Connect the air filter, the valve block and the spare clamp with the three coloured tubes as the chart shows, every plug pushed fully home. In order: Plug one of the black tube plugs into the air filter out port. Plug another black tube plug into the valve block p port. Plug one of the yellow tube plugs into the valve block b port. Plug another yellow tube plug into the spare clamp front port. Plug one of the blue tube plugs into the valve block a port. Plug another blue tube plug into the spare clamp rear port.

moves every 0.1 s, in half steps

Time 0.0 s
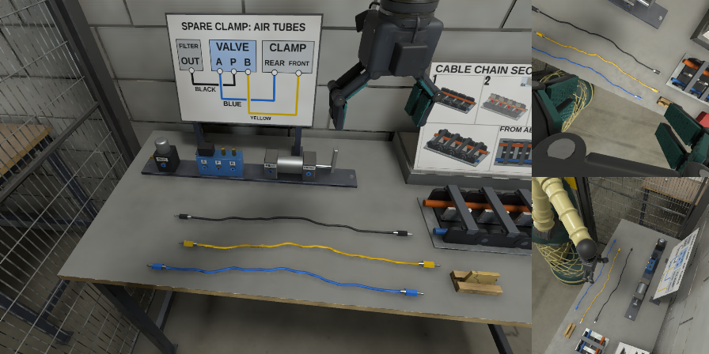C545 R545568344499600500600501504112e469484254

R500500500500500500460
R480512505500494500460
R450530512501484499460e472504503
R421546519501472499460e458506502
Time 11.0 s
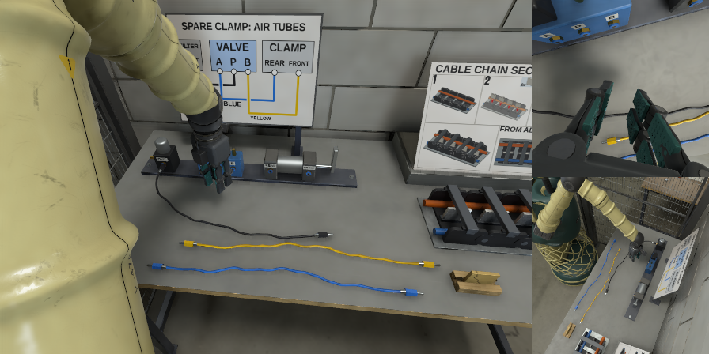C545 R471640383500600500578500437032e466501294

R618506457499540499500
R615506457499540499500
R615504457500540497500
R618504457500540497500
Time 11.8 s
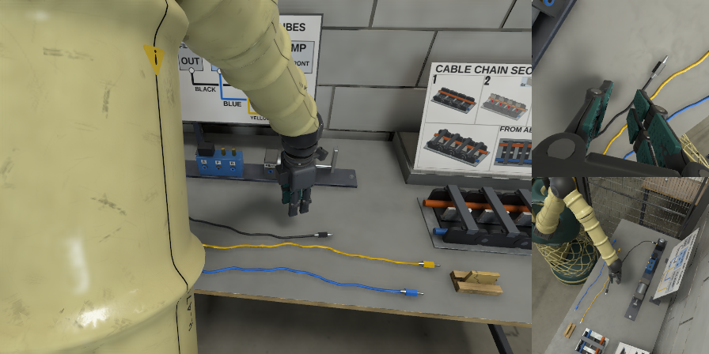C545 R522643364500600500528500404032e483498290

R605510459499536499500
R591514464499530499500
R567514474500518497500
R543510484500506497500
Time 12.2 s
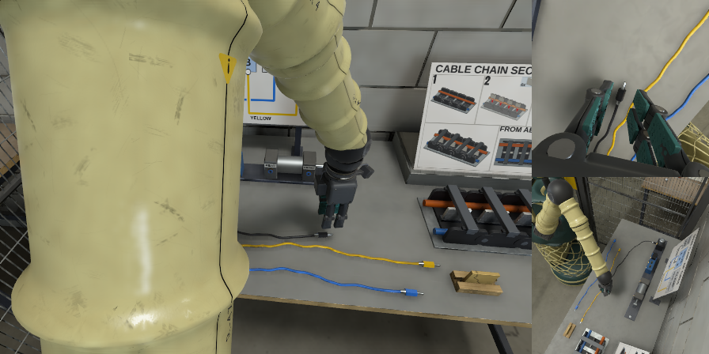C545 R541645356500600500506500400032e492499291

R520504492
hold
hold
hold
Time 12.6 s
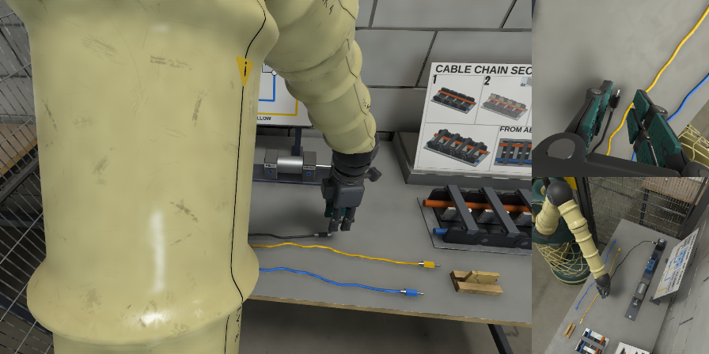C545 R544646355500600500506500400032e493499292

hold
R476518501500500500494
R452538502501500501500
R445548504
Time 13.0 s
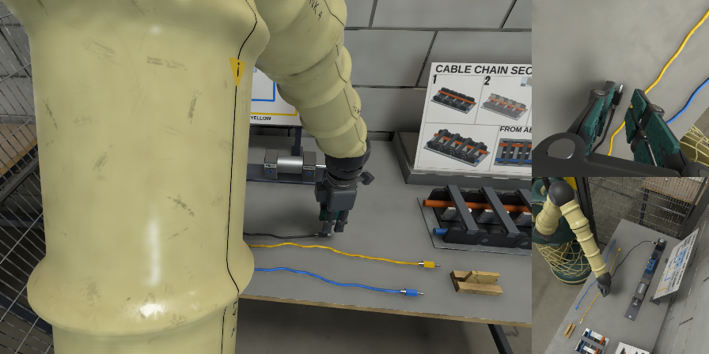C545 R539650355500600500506500400026e492500294

R455548502500498500500
R475542500
R492532500
R497522500
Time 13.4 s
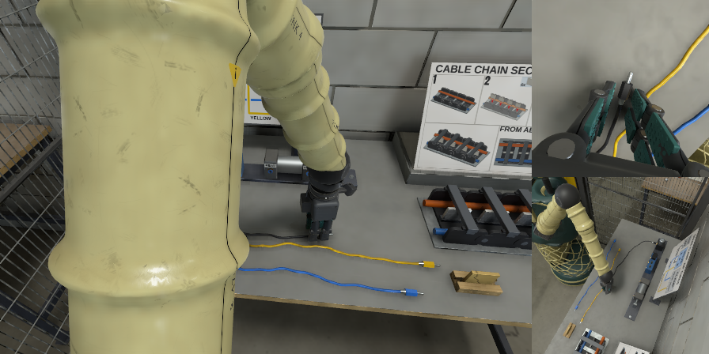C545 R533659356500600500506500400026e491504299

R499514499
R500508500
R500506500
hold
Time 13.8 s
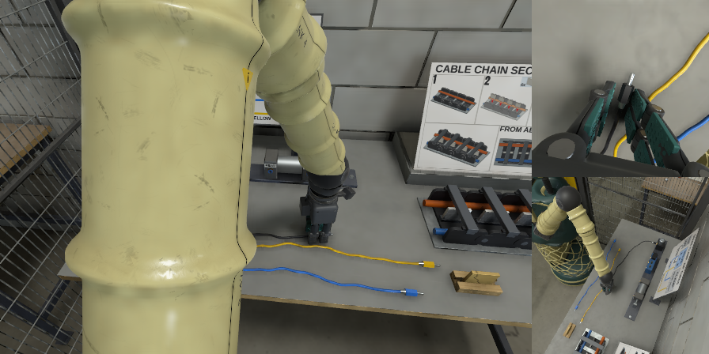C545 R533662356500600500507500400026e493505300

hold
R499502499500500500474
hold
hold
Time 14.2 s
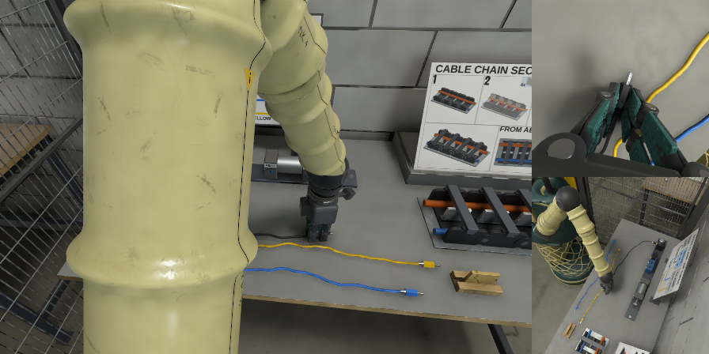C545 R533662355500600500507500400015e493505300

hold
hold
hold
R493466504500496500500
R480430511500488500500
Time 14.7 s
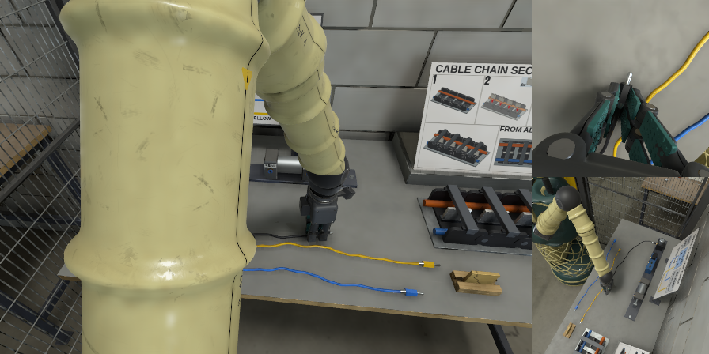C545 R532660356500600500508500400014e491504299

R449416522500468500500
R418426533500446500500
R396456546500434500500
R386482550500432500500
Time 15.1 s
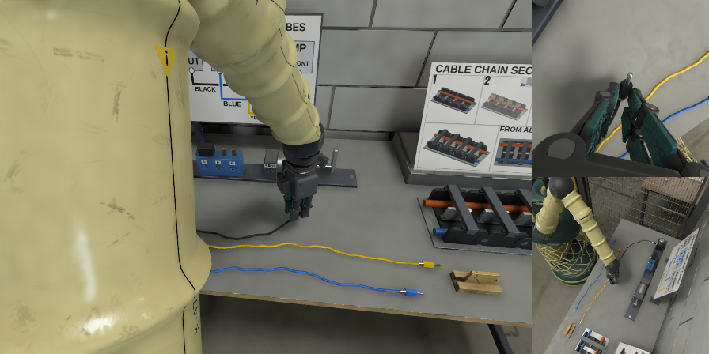C545 R516645363500600500542500409016e483498290

R382494551500434500500
R379496551500434503500
R378496552500432503500
R379498551501432501500
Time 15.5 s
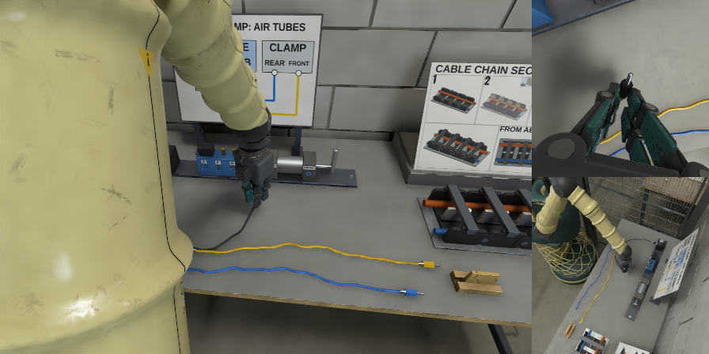C545 R491643374501600500581499441015e479499292

R381500552501432501500
R386502555501436501500
R409516564500452503500
R436532569500470503500
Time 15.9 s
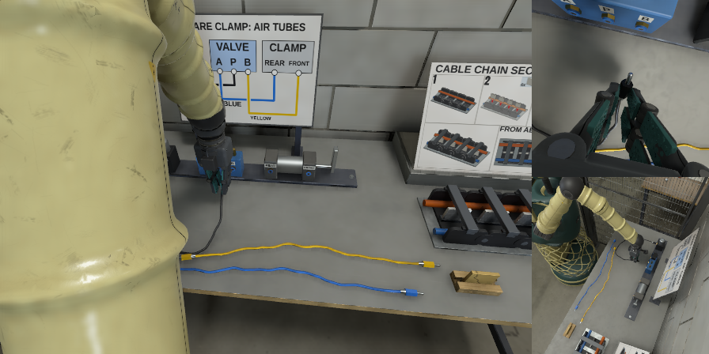C545 R467644386501600500598499482015e475504300

R467536558
R491530539501496501500
R501516518
hold
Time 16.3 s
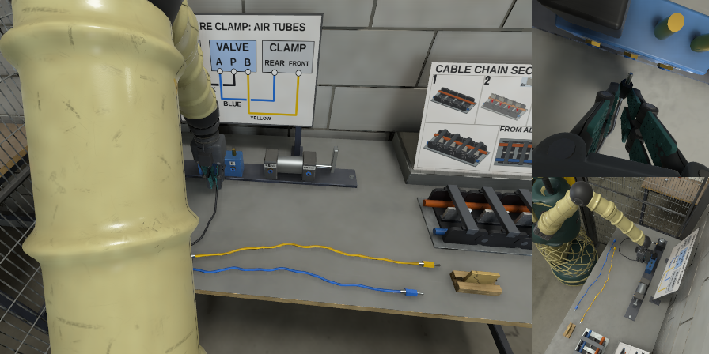C545 R463650395500600500599500489015e475511308

hold
hold
R500502497
R493514487
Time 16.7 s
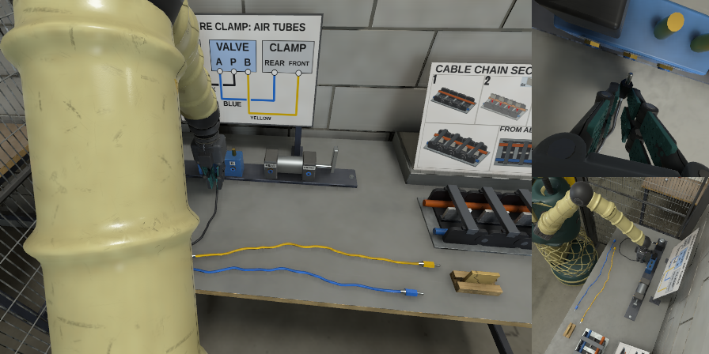C545 R463651395500600500599500489015e475511308

R488526476501502499500
R488534479
R493538487
R499532496
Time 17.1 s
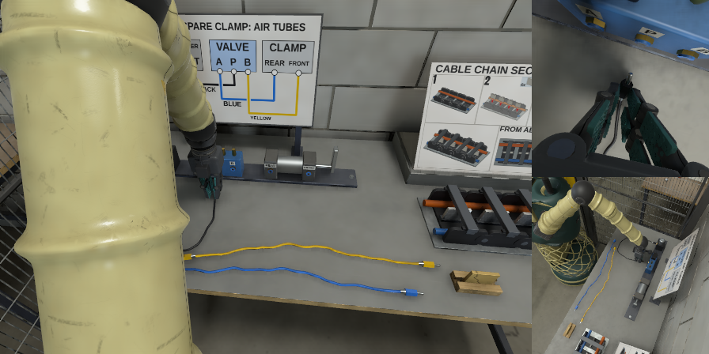C545 R461658391500600501599500488015e472512310

R499522499
R499514499
R499516496
R500520497497500500500
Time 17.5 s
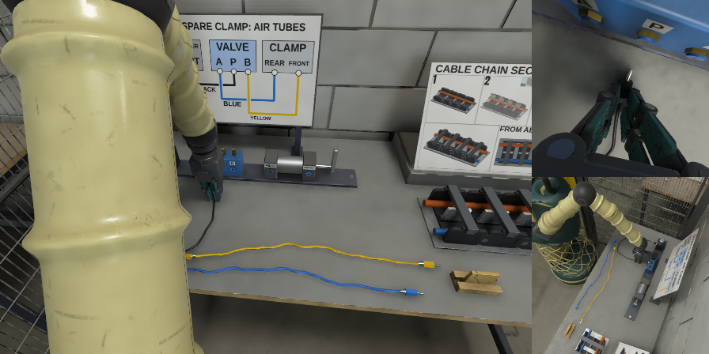C545 R461660391500600502599500488013e472513311

R500522497
hold
hold
hold
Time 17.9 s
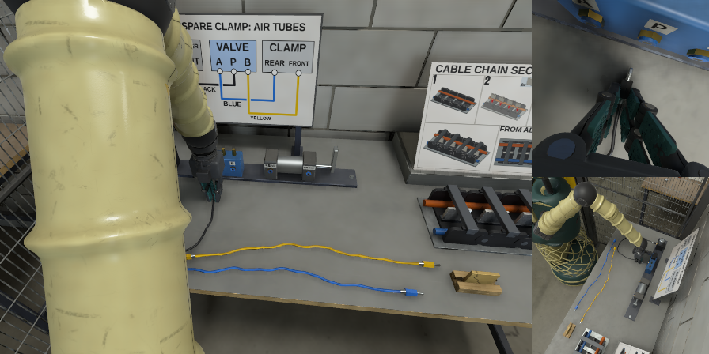C545 R461661392500600502599500488013e472514311

R500500500500500500500
hold
hold
R500502500
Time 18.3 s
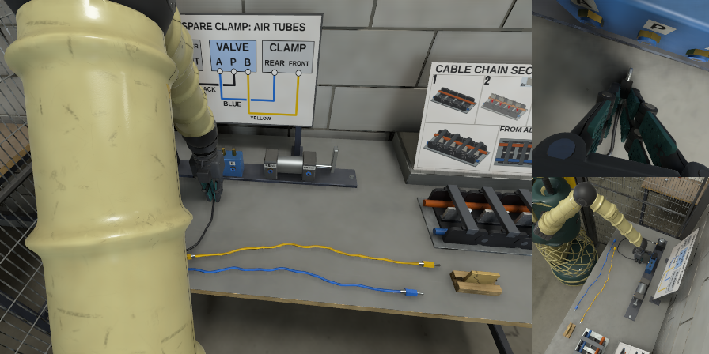C545 R461661392500600502599500488013e472514311

R500502500500500500514
R500502500500500500508
hold
hold
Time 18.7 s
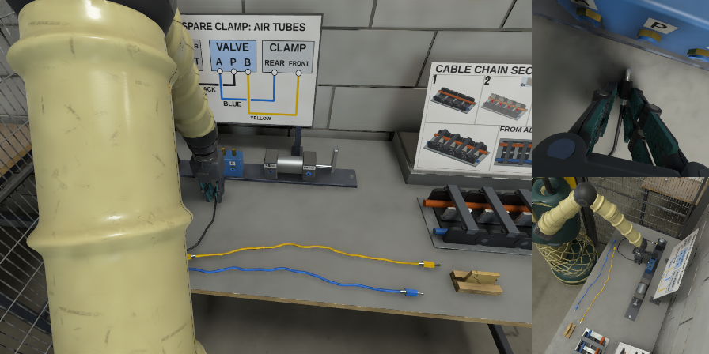C545 R461661392500600502599500488021e472514311

hold
hold
hold
R500508500497500500500
R500514500
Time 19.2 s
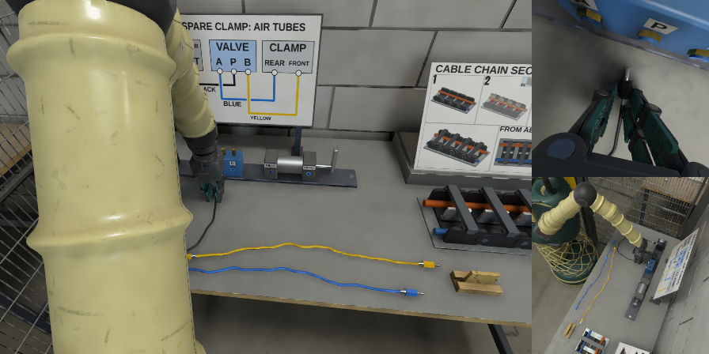C545 R461661392500600501599500488021e472514312

R501512501
R501512504
hold
hold
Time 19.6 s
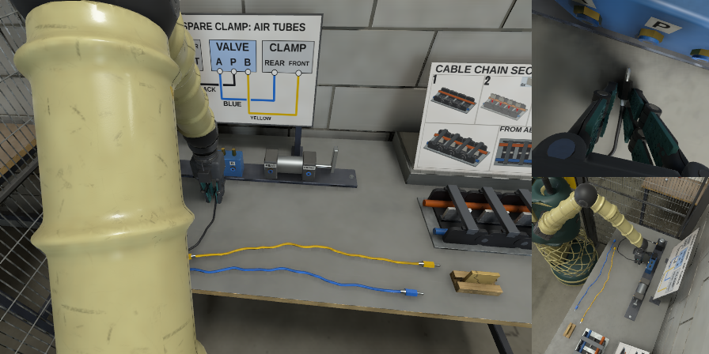C545 R461662392500600500599500488021e472515313

R501506504501500499490
R501504504501500499490
R501502504503500500490
R501502501503500500492
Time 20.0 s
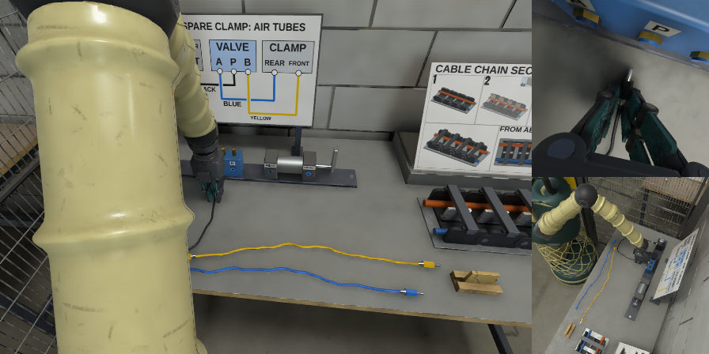C545 R461662392500600500599500488015e472515313

R501502501501500499493
R499502501501500499493
hold
hold
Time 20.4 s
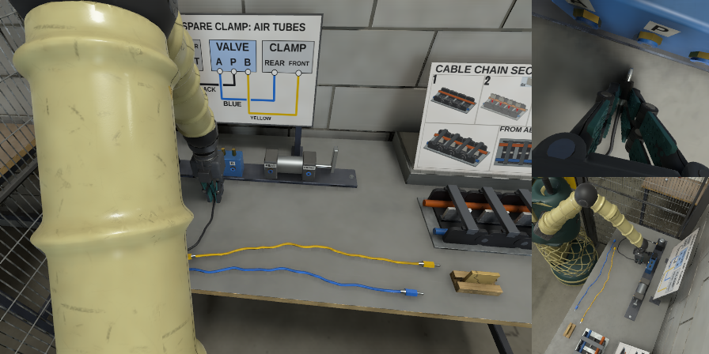C545 R461662392500600500599500488014e472515313

hold
hold
R501472501
R501442504500500500500
R506440509
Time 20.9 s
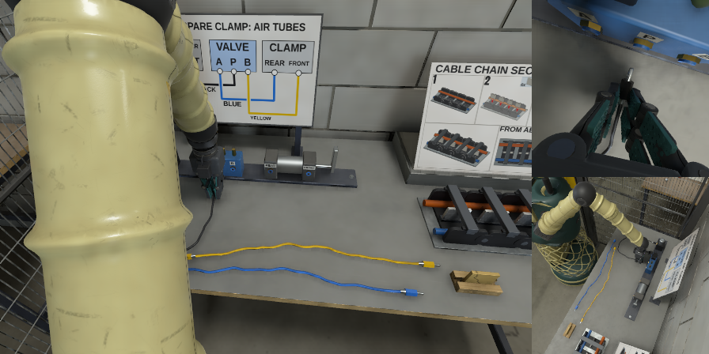C545 R462656393500600500599500488014e472512309

R513460513
R510484513
hold
hold
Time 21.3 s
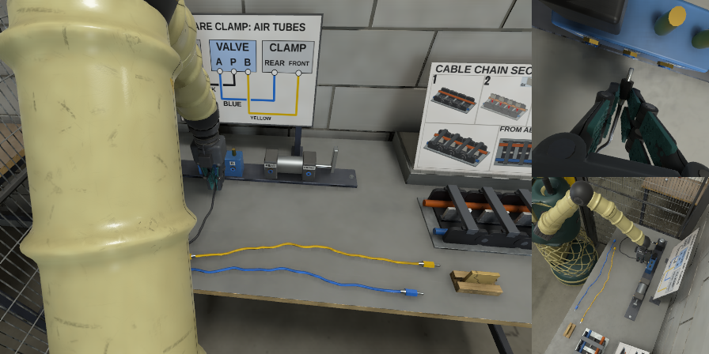C545 R463651395500600500599500488014e474511308

hold
hold
R499500501
R494500506
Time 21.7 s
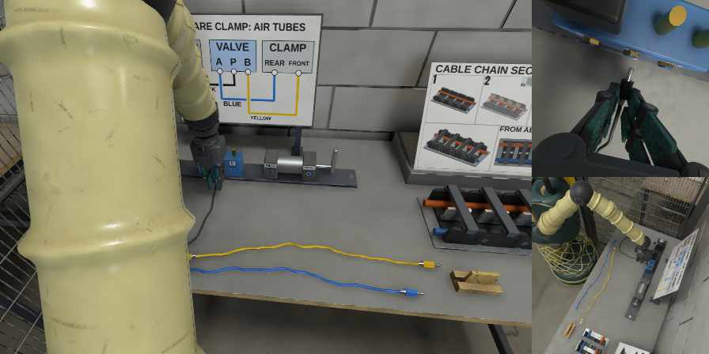C545 R463651395500600500599500488014e474511308

R493502507
R493502507
R494502506500500503500
R496500507
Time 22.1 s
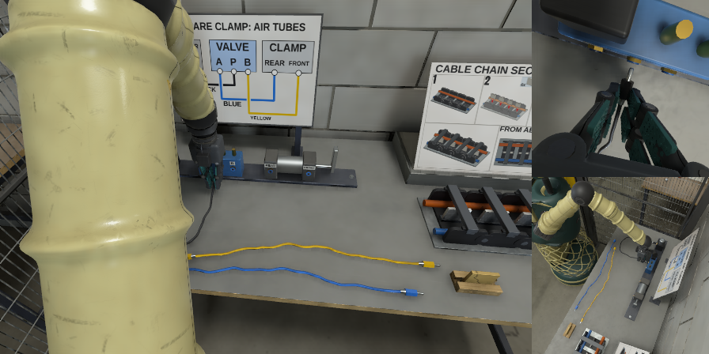C545 R462651396500600500599500488014e474512309

R498500510
R500500511
R501498510
R501498510
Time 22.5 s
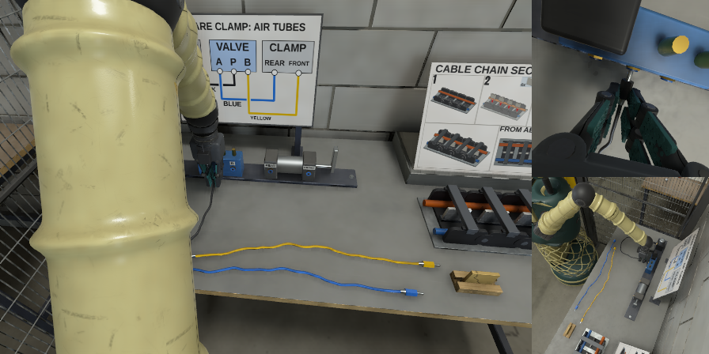C545 R462651399499600500599501488014e474513311

R500500511
R501500513
R500500514501500499500
R501500513
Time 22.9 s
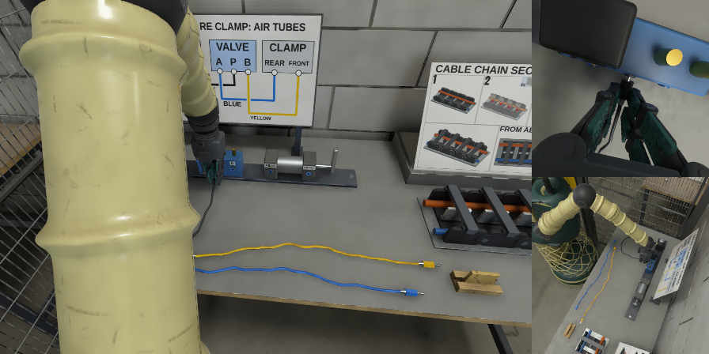C545 R462651400499600500599501488014e474514312

R501500516
R503500517
R503500517
R501500516
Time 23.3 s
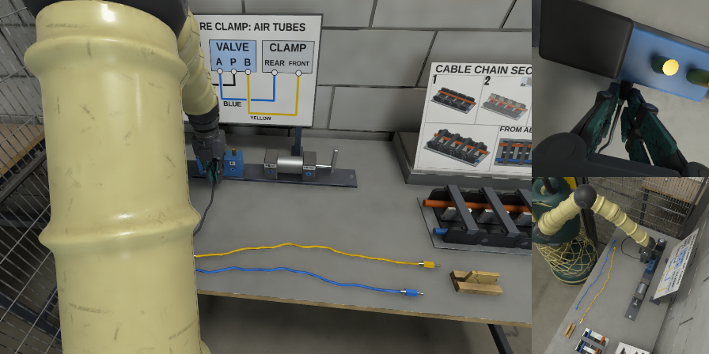C545 R462651402500600499599500488014e474515313

hold
R501500516
hold
hold
R500500506
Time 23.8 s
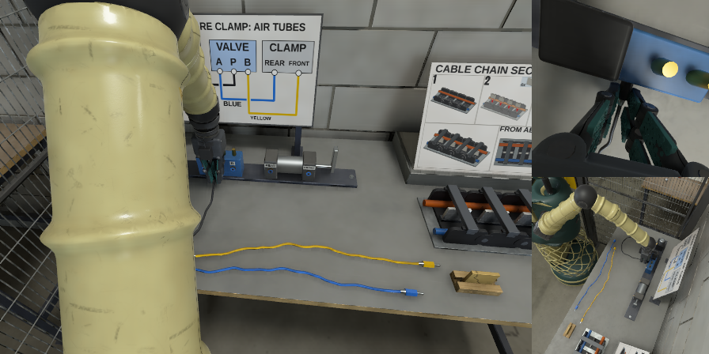C545 R462651402500600498599500488014e474515313

R500500497
R500500494
hold
hold
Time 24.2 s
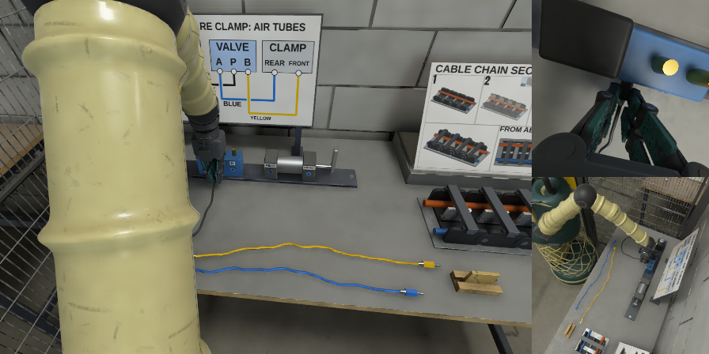C545 R462651402500600500599500488014e474514312

R499498499500500500518
R499498501
R499496501
R500492497
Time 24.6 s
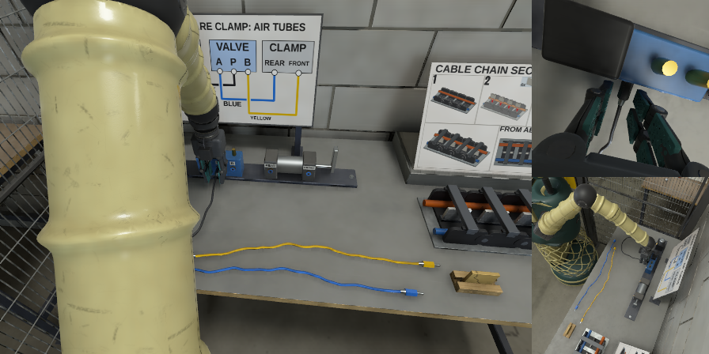C545 R462651402500600500599500488032e474514312

R499466484
R493442467499494499500
R486444449499472499500
R481462438500448500500
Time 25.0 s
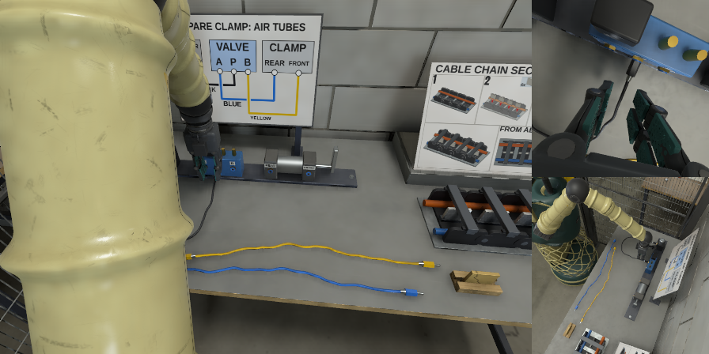C545 R460641394500600500600500502032e475507304

R480482430500436500500
R478494426500434500500
R474504425499434499500
R471508425499434499500
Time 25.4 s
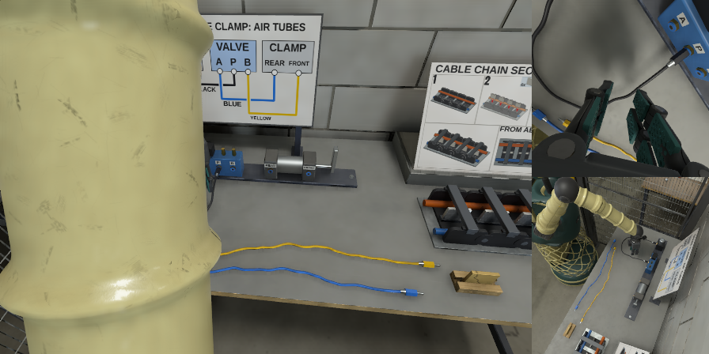C545 R455640378501600501587499550032e484501295

R474510425497436500500
R475510426499436501500
R475510426499436501500
R474510425499436501500
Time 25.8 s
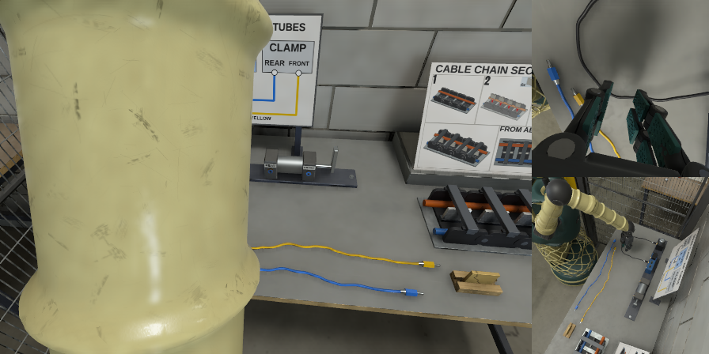C545 R450642361500600500553500585032e492499290

R474512425500436500500
R475512426500436500500
R477512433499440499500
R479512442497450500500
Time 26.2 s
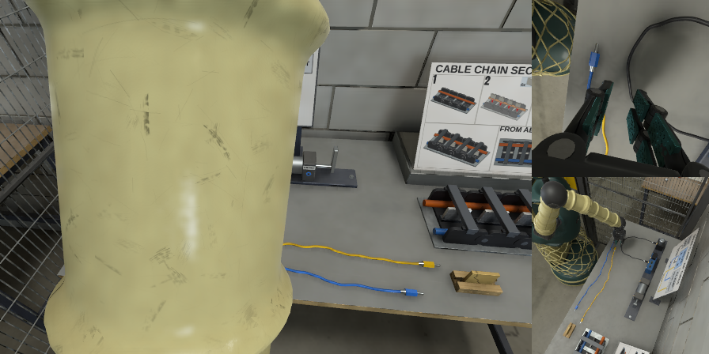C545 R444645346501600500509499600032e498498287

R485512453499466501500e524504502
R489510466499482501500
R495504480
R497500494500498500500
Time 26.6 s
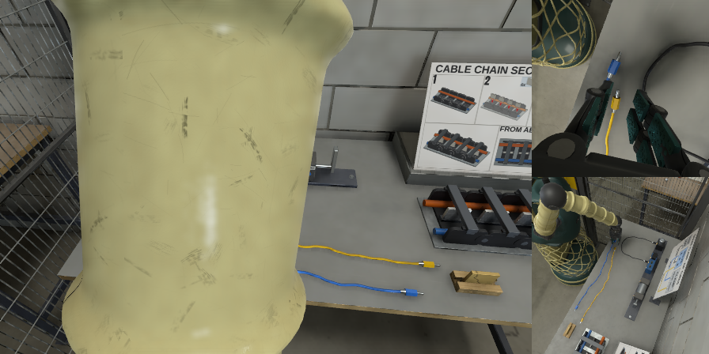C545 R443647340500600500496500600032e500498287

hold
R500500500
R503504500500500500495
R524518502500496500500
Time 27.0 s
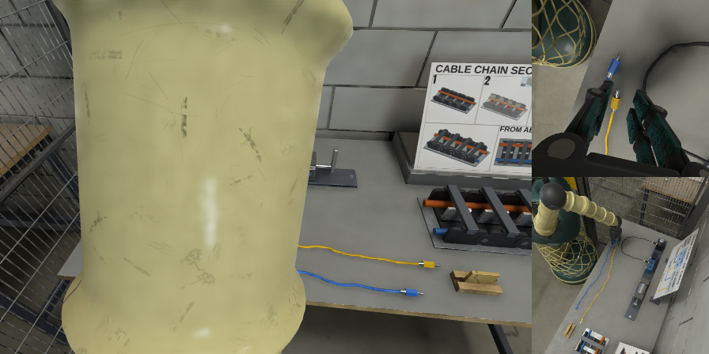C545 R443647340500600500495500600028e500498287

R547534505499492501500
R554546506499490501500
R548548506500490500500
R524540502
